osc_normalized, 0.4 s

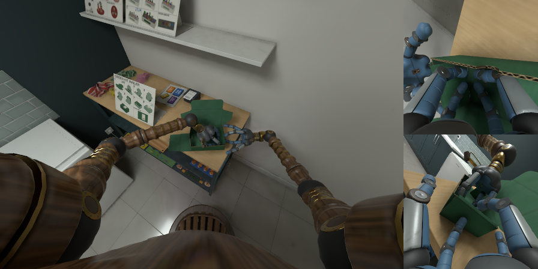R 638 -125 71, -6 99 -13, 100 6 -1, 195, tips 0 -113 179, 35 0 179, 7 108 179, -28 1 179. L 629 -51 29, 2 -59 -81, -73 54 -41, 27, tips 0 22 178, 25 0 179, 0 -24 179, -24 -1 179. Base. Head 5 55. Camera 107 6 859, 57 5 -82, 9 -100 0

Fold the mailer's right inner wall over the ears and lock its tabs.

[0.111, 0.012, 0.011, 0.004, -0.010, 0.090, -1.00, 0.000, -0.008, -0.002, 0.000, 0.000, 0.000, -0.025, 0.008, -0.002, 0.018, -0.007, 0.006, 0.002, 0.001, -0.007, 0.000, 0.000, 0.000, 0.64, 0.000, 0.007, 0.005, 0.000, 0.000, 0.000, -0.003, -0.006, 0.002, 0.000, 0.000, 0.000, 0.000, 0.000, 0.000, 0.000, 0.000]
